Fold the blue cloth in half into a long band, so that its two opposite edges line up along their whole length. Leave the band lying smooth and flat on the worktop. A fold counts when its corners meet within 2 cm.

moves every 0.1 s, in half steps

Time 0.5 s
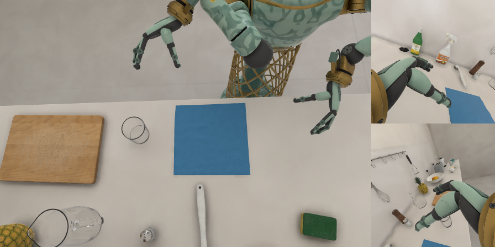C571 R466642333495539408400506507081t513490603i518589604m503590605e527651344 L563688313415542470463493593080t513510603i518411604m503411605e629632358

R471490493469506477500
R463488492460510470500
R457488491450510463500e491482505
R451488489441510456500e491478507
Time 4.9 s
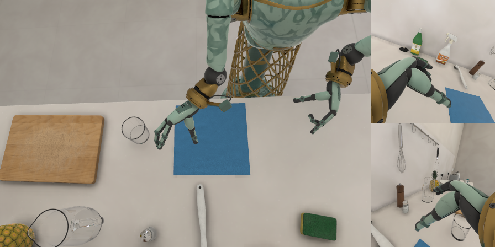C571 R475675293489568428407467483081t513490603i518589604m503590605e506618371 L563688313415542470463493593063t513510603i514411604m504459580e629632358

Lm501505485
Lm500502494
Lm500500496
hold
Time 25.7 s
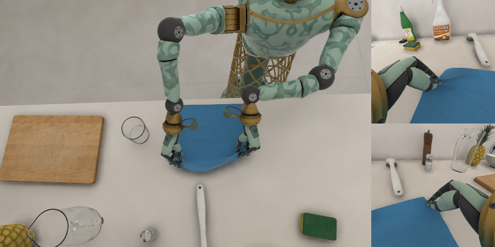C571 R470725290538582457425500433000t513539604i513552604m505537556e473655367 L520725296455582464439501579000t514468604i514455604m506463555e580691345

Lm500500501
hold
hold
L507500505
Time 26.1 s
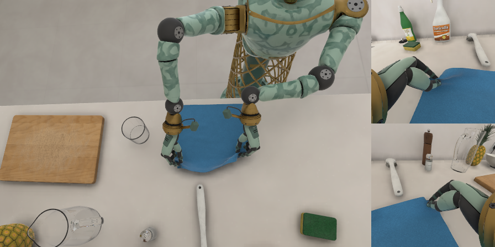C571 R470725290538582457425500433000t513539604i513552604m505537556e473655367 L520725296455582464439501579000t514467604i514455604m506463556e580691345

L507500505
hold
Lm500500501
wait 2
R502496504496494500500 L505498506496506500500
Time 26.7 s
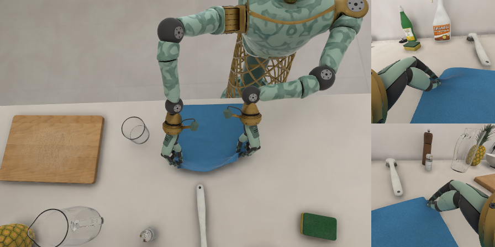C571 R470725290539582457426500433000t513539604i513552604m505537556e473655367 L520725296455582464440501580000t514467604i514455604m506463556e581691344

R503496506492488503500 L505498506492514501500
R501492508488480503500 L505496508488522501500
R501488510486472504500 L505494508484528502500
R500484514484470504500 L505492508484532502500
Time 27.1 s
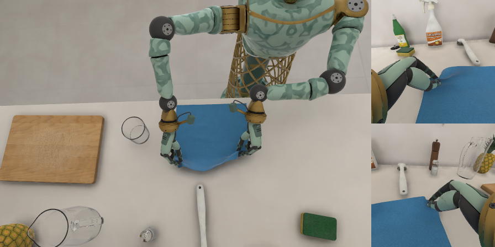C571 R470723291544579457439492421000t513539604i513552604m505537556e466660374 L521724297447578465455509589000t514467604i514455604m506463556e588691342

R500482516483470506500 L505490509484534502500
R500478518483470506500 L506486513482532502500
R500472522482470504500 L506484513482532500500
R499468528482470504500 L506484515482534500500
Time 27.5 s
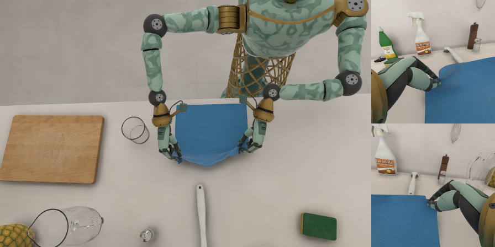C571 R470718294551575458459478412000t513539604i513552604m505537556e459669384 L521721299439573470479522595000t514467604i514455604m506463556e598691339

R500468532482470504500 L506482517484532502500
R506474536488470503500e494512521 L506484519486528502500e532504498
R504476536490474503500e506472503 L504486520488524501500
R502474532488480503500e515448490 L504486518488522501500
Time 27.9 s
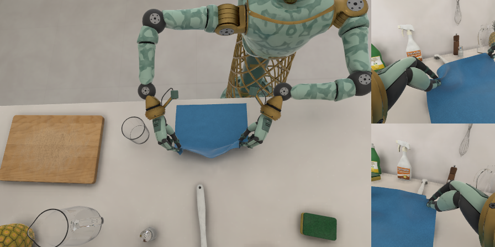C571 R470712301558572462479469407000t513539604i513552604m505537556e458671389 L521717303432569476499532595000t514468604i514455604m506463556e606690338

R498470536484480504500e519446488 L506484519486524502500
R497466549482474504500e519452490 L505482528484528502500
R499472559483470506500t500502499i500497500e517464492 L504486536484532502500
R499486566483470506500t500503498i500496499e511478495 L507492542484534502500
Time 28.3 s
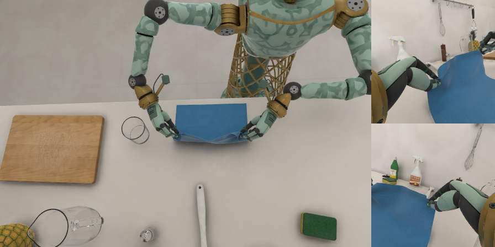C571 R469706312562570465498456410000t513539603i513551605m505537556e462659388 L522714310427566484519543588000t514468604i514455604m506463556e613690339

R500504570484468504500t500504498i501495499m500500499e501500492 L507502542484532502500
R502522568484468504500t500505498i501494498m500500498e494516487 L504512540482532502500
R501538562484468504500t500506498i501493498e490530483 L502518538482532502500
R502544558484468504500t501507498i501493498m500501498e486540479 L502522534484532502500
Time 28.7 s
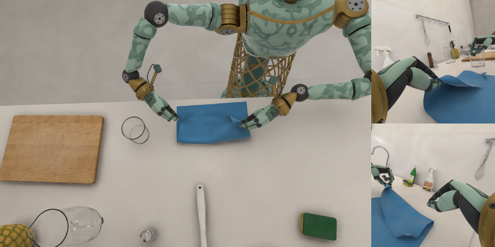C571 R469712326567568470520445419000t513541603i513549604m506537554e461661387 L523717318423563494539554574000t514468604i514455604m506463556e620694341

R504546554489474505500e488538481 L502526532488528501500
R503542544492482503500t500498502i500500501m500499509e492534485 L503524528492518501500
R505524526t500500501i500498501 L504512516496508500500
Rt500497501 L503502506498502500500
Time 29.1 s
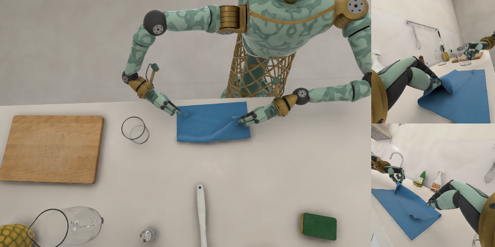C571 R469719333569567474529441425000t513539605i513550606m506536561e460667384 L523721323422563499547558566000t514468604i514455604m506463556e622699342

R504500504t500498500i501495500
Ri501494500 L502500502
Ri501494500
Rt500503499i500496498
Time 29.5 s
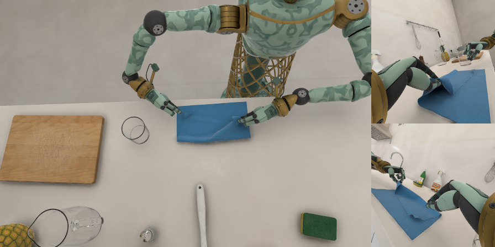C571 R469719333569568474530441425000t513536605i514546606m506536563e460667384 L523721323422563499547559566000t514468604i514455604m506463556e622700343

Rt500505498i500495498m500500498
Ri501495498
Rm500500497
R506498503504500504500t500501499i500498499m500500499
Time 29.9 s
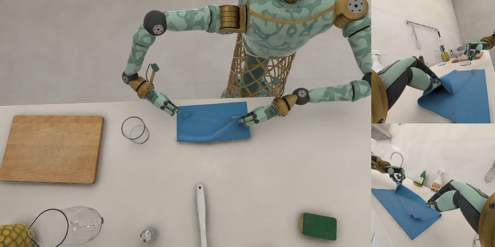C571 R469719333569568475530442424000t512537604i514546606m506536560e460667384 L523721323422563499547559566000t514468604i514455604m506463556e622700343

R511500505511498507500t500491501i499506500m500500501
R517506504517496510500t500483500i499514500
R521510504523494511500t500482500i499515500m500500502
R520516502528494513500
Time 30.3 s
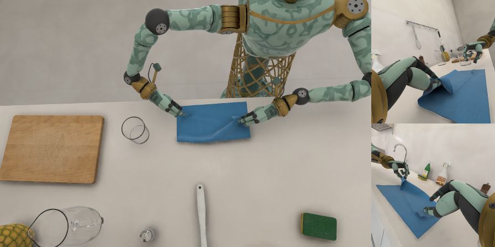C571 R472721333564576488536457418014t512521605i513558606m506536562e462662381 L523721323422563499547559566000t514468604i514455604m506463556e622700343

R518524502528494515500
R516526502528494515500
R512526501528494515500
R508524499526494515500
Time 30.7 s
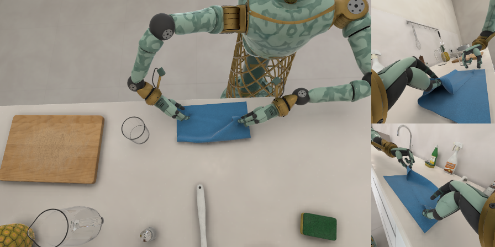C571 R474728333555583509544480412019t512517604i513561605m506536562e466659375 L523721323422563499547559566000t514468604i514455604m506463556e622700342

R506518499526494515500
R504512502521496512500
R504508502513498509500
R504504502506498503500
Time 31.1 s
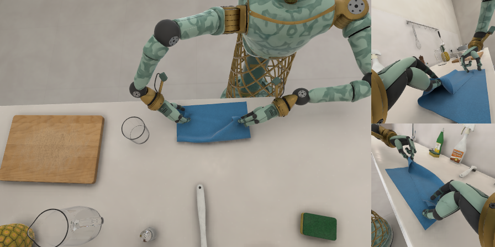C571 R475731333548585522548496412019t512517604i513561605m506536562e470658369 L523721322422563499547559566000t514468604i514455604m506463556e622699342

hold
hold
Rt500505500i500495500
hold
Rt500505500i500494500
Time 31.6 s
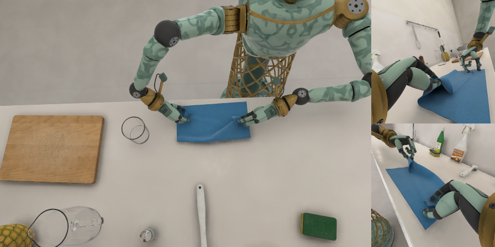C571 R474731333548585523548496412015t512520604i513558606m506536562e470659368 L523721323422563499547559566000t514468604i514455604m506463556e622699342

Rt500504500i500494500
Rt500504500i500494500
Rt500504500i500494500
Rt500504500i501494500
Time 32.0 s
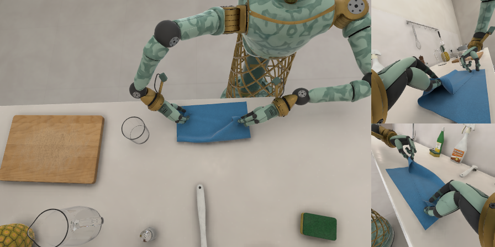C571 R475731333548585523548496412007t513525604i513552606m506536562e470659368 L523721323422563499547559566000t514468604i514455604m506463556e622700342

Rt500504500i501494500
Rt500504500i501494500
Rt500504500i501494499
Rt500504500i501494499
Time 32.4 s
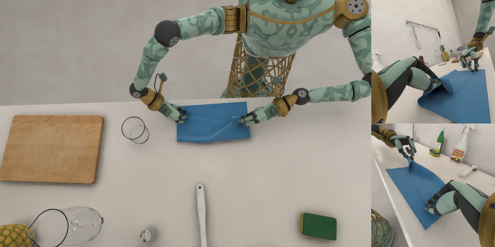C571 R474731333548585523548496412000t513529604i514545606m506536562e470659368 L523721323422563499547559566000t514468604i514455604m506463556e622699342

Rt500505500i501494498
Rt500505500
Rt500506500
Rt500507500
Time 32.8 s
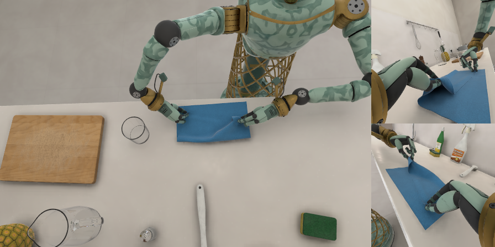C571 R474731333548585523548496412000t513531605i514543605m506536562e470659368 L523721323422563499547559566000t514468604i514455604m506463556e622699342

Rt500506499i500499500
Rt501509497i501493498m500500499
Rt502513495i502488496m500500497
Rt501514494i502486494
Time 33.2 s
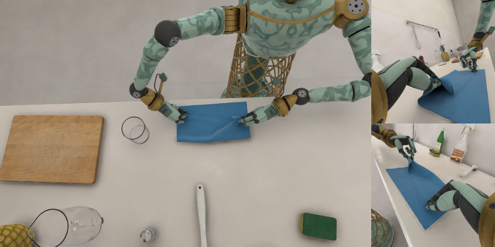C571 R474731333548585523548496412000t513533605i514544606m506536561e470659368 L523721323422563499547559566000t514468604i514455604m506463556e622699342

Rm500500497
Ri502487495m500500497
R502498504
Rm500500497
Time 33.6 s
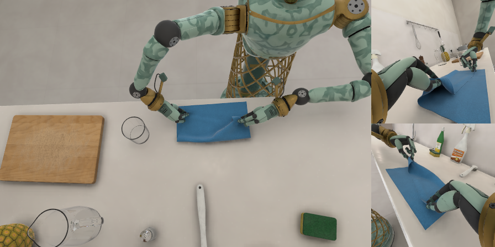C571 R474730333548585523548496412000t512535604i517542605m506536558e470659368 L523721323422563499547559566000t514468604i514455604m506463556e622699342

hold
R502498504t503512496m500500497
R502496504t504512497i499490496
Rm500500498
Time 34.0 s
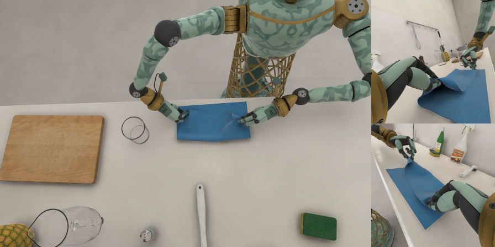C571 R474730333548585523548496412000t509538604i517538604m506537555e470658369 L523721323422563499547559566000t514468604i514455604m506463556e622699342

Rm500501498
R502498502t506511497i501489495
hold
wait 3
R502494504 L501498506506500497500
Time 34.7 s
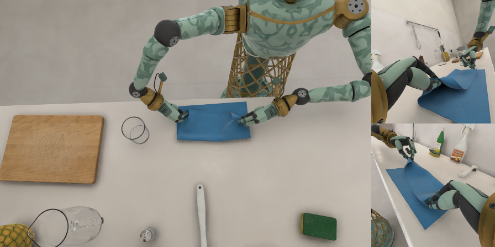C571 R474730333548585523548496412000t507539604i516539604m506538553e470658368 L523721323422563499547559566000t514468604i514455604m506463556e622699342

R502490504 L501500510513500492500
R500486504 L502504514517498488500
R497480506 L500508516521498486500
R495478509 L500510518523498485500
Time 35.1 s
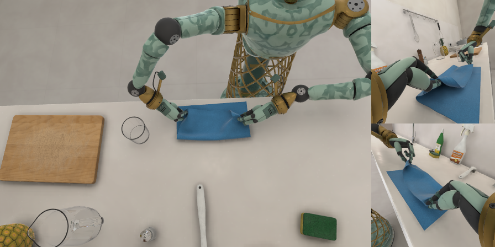C571 R474727334548585523548496412000t507539604i516539604m506538553e470657369 L522722325428569507550546573000t514468604i514455604m506463556e620691340

R495482511 L502512518521498486500
R494490515 L502514514521498486500
R494500517 L499514512523498485500
R496510517 L499516512523498485500
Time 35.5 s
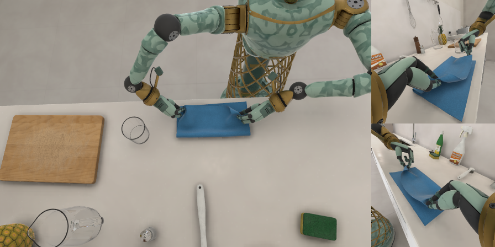C571 R472725336548585522548496412000t507539604i516539604m506538553e470656371 L522725328436574518553527581000t514468604i514455604m506463556e616682339

R497518512 L499518510521500486500
R499518508 L501518506521500486500
R503514508500500502500e499512488 L500516504521498486500
R505510506 L502510504517498488500
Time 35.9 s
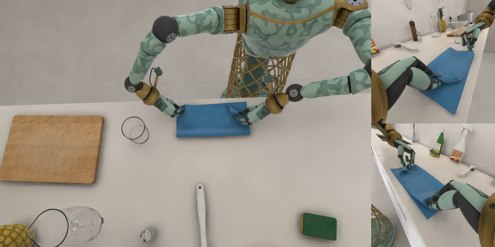C571 R471729338548585523548496412000t507539604i516539604m506538553e469657371 L522729330444577530554507584000t514468604i514455604m506463556e610674339

R502506504 L502504502511498493500
R502502504 L502502502506500495500
hold
L502500504500500500500
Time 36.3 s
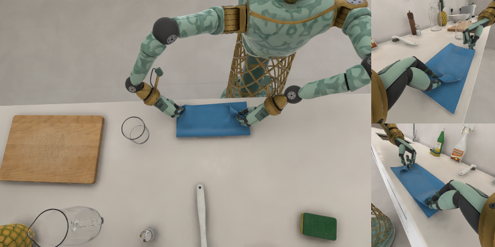C571 R471730338548585523548497412000t507539604i516539604m506538553e469658370 L522730330447578534554500584000t514468604i514455604m506463556e606670340

hold
hold
L503498508
L503496512
L501498512
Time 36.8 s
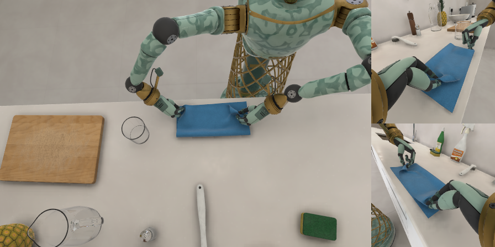C571 R471730338548585523548497412000t507539604i516539604m506538553e469658370 L522729331447578534554500584000t514468604i514455604m506463556e607670340

L501502510
hold
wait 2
Rt506508497i500492496 Lt499499500i500501500
Rt505494501i498505501m500500502 Lt499509501i499491502m500500502
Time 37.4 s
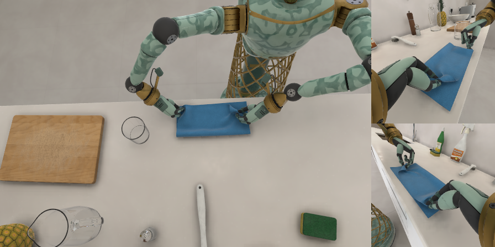C571 R471730338548585523548497412000t507539604i516539604m506538553e469658370 L522730332447578534554500584000t514468604i514455604m506463556e607670340

Rt505478502i498522503m500500504 Lt499521501i499478502
Rt504470501i498529502m500499505 Lt500524500i499475500
Rt507469499i499530500m500500505 Lm500500502
Rt502483498i499518498m500500503 Lt500510499i500491499m499500504
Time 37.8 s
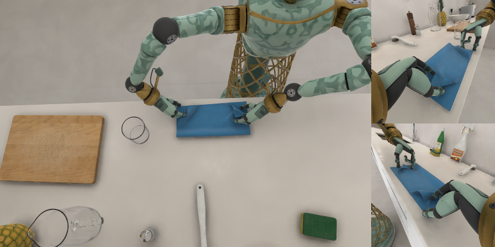C571 R471730338548585523548497412025t511513605i513564606m506537558e469658370 L522730332447578534554500584029t513489605i513432605m506463559e607670340

Rt501493499i499508499m500500504
Ri500502500m500499503
Lm500500501
hold
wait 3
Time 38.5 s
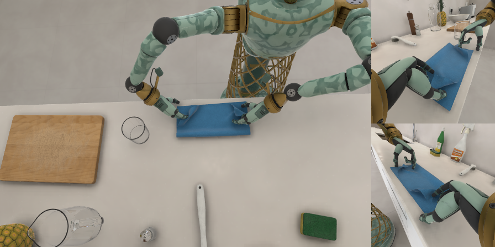C571 R471730338548585523548497412036t512506604i513572605m506536562e469658370 L522730332447578534554500584035t513494604i513428605m505463562e607670340

R502496502
R504494502
R504494504
R502494504 L502498504
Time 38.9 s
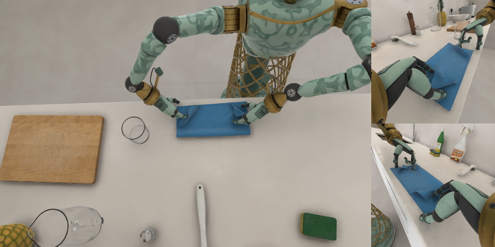C571 R471729338548585523548497412036t512506604i513572605m506536562e469657370 L522730332447578534554500584035t513494604i513428605m505463562e607670340

hold
R502496504 L502498502
hold
hold
R504498502
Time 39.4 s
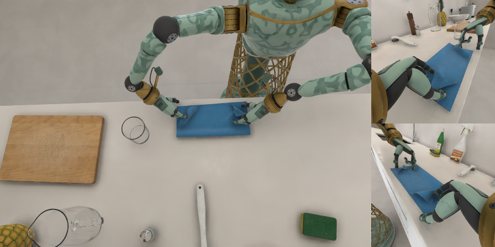C571 R471728338548585523548497412036t512506604i513572605m506536562e469657371 L522729332447578534554500584035t513494604i513428605m505463562e607670340

hold
hold
R503500508502500500500 L508502513
R501500510502500502500 L510504521502500500500
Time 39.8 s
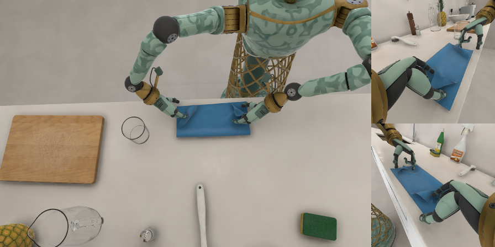C571 R471728338548585523548497412036t512506604i513572605m506536562e469657371 L523730332447578534554500584035t513494604i513428605m505463562e608670340

R500500514504500504500 L513502525504500498500
R496502519506502503500 L513500525504500498500
R494502521506502503500 L513494525504500498500
R492502521504500504500 L515490525504500498500
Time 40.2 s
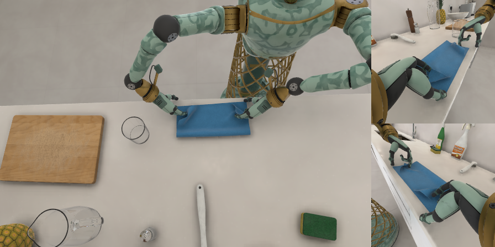C571 R470729341546585526547502412036t512506604i513572605m506536562e470656371 L525729337448578536554497584035t513494604i513428605m505463562e609669340

R490500519504500504500 L515488525504502498500
R488500519506500503500 L515490525504502498500
R490500517 L517494524e510502501
R492500515502500502500 L517502526502500500500e514510498
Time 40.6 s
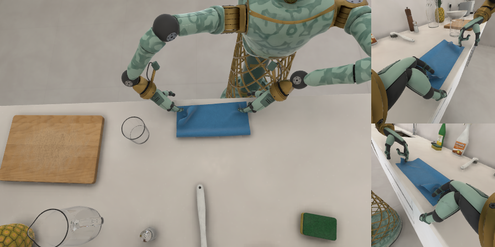C571 R467729345545584529547506412036t512506604i513572605m506536562e469656371 L528727342450578538554494584035t513494604i513428605m505463562e612667341

R493498511 L517510524e510516497
R497500508 L516514518
R501504506 L511514513
R502506504 L507512509
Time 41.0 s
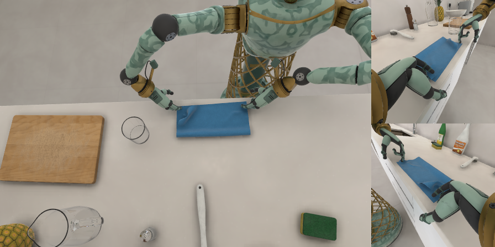C571 R465730347544585530547507412036t512506604i513572605m506536562e469657372 L531730346450577539554493584035t513494604i513428605m505463562e615671340

R502506502 L505508508
R502504502 L504506504
R502502504 L502504504
L502502504
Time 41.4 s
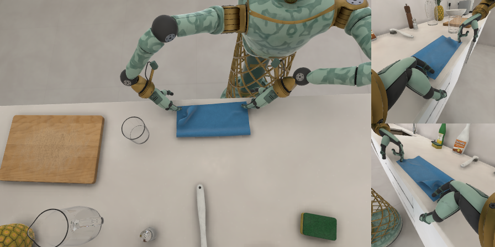C571 R465731347544585530547507412036t512506604i513572605m506536562e468658372 L531731346450577539554493584035t513494604i513428605m505463562e615672340

hold
R504500502
hold
Li499500500
R502492504 L502494502
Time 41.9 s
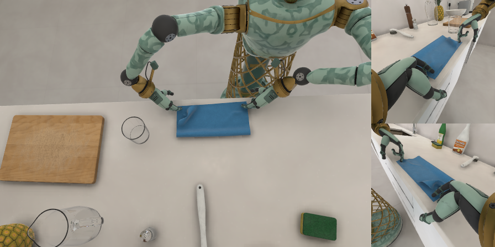C571 R465731347544585530547506412035t512506604i513572605m506536562e468658372 L532731347450577539554493584035t513494604i513428605m505463562e615672340

R500480504i499501500 L502482504
R498462504 L507464505
R494446505 L513448505
R485432506 L521434508
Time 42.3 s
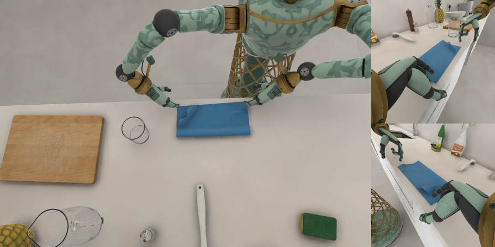C571 R463721347544585530547507412036t512506604i512572605m506536562e470654373 L533722347450578539554493584035t513494604i512428605m505463562e617664343

R475426509 L529426511
R469426510 L538426512
R467434510 L540434512
R473452507 L529452509
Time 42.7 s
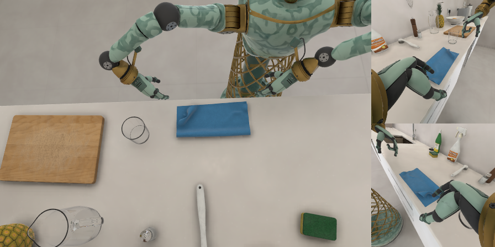C571 R456706349544585530547507412036t512506604i512572605m506536562e470651376 L541706349450577538554493584035t513494604i512428605m505463562e622645357

R482470504 L519470506
R492488503 L510488503
hold
hold
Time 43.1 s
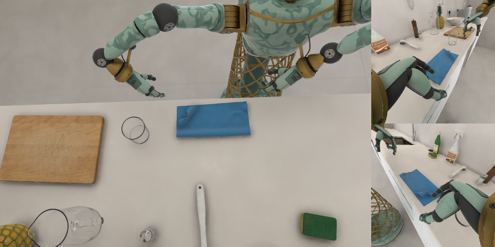C571 R454704349544584530547507412036t512506604i512572605m506536562e469653377 L542703349450577539554493584035t513494604i512428605m505463562e622639363

hold
R504498504
L502500504
hold
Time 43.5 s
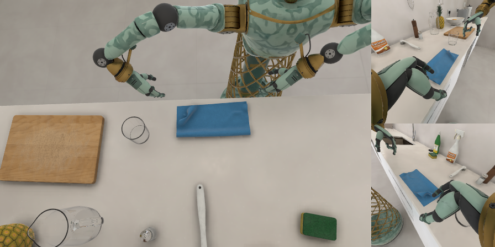C571 R454703349544585530547507412036t512506604i512572605m506536562e469653377 L542703349450577539554493584035t513494604i512428605m505463562e622639364

R504500504
hold
R504498504
hold
hold
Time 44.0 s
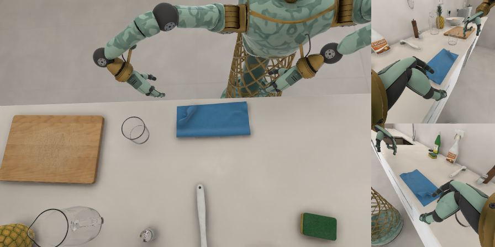C571 R454703349544585530547507412036t512506604i512572605m506536562e469652377 L542704349450577539554493584035t513494604i512428605m505463562e622639364

R508504501e505504487 L492502499500498500500
R514508498e506502485 L477504495498496500500
R521514492e507498489 L456508487498492500500e471528455
R529522487 L435510481498490502500e452534445
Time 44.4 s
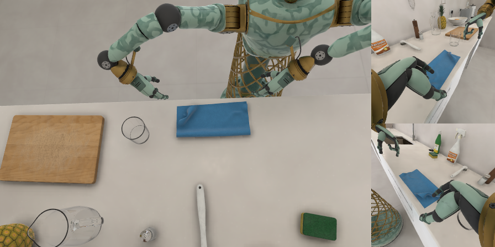C571 R458706347544585530547507412036t512506604i512572605m506536562e471651375 L535705346449578536551494586035t513494604i512428605m505463562e618642359

R533532486 L419516477496490502500e428534450
R535536486 L409520474496490502500e411536460
R533540488 L404526472496490502500e406540468
R529542491 L407532474496490502500e405546478
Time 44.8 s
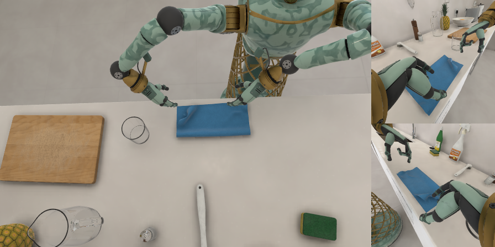C571 R464715343544584530547507412036t512506604i512572605m506536562e473650372 L514710340446578531545496589035t513494604i512428605m505463562e600649350

R525544493 L415540475496490502500
R524544495 L423548476496490502500
R520540496 L440554483496490504500
R514536498 L458556489496490504500e456580483
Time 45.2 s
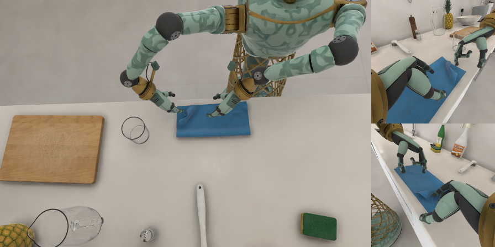C571 R468724342544584530547507412036t512506604i512572605m506536562e473653370 L497721335443578525538498592035t513494604i512428605m505463562e583661348

R510528501 L477552493496490502500e476578483
R508522503 L492544497496490500500e487562489
R506514503 L498530502e487544495
R504508504 L500520504498496500500e494534497
